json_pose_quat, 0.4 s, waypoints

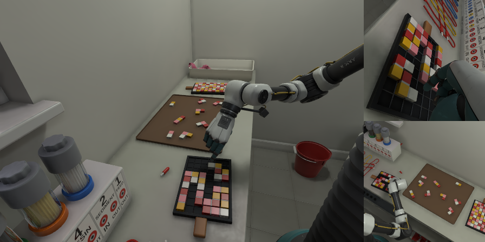R 446 -345 60, 22 -18 -96, 66 75 1, 38, tips 15 10 124, 14 83 126, 7 44 74, -10 40 66, -22 39 59. Base. Camera 678 130 526, -20 -82 -53, -96 28 -7
{"arm": {"position": [0.446, -0.345, 0.060], "rotation": [0.135, 0.350, 0.926, -0.045], "gripper": 0.038, "thumb": [0.015, 0.010, 0.124], "index": [0.014, 0.083, 0.126], "middle": [0.007, 0.044, 0.074], "ring": [-0.010, 0.040, 0.066], "little": [-0.022, 0.039, 0.059]}, "base": [0.000, 0.000, 0.000]}

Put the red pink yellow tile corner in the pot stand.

{"arm": {"position": [0.430, -0.492, 0.073], "rotation": [0.076, 0.568, 0.818, -0.047], "index": [0.015, 0.083, 0.126], "little": [-0.021, 0.039, 0.060]}}
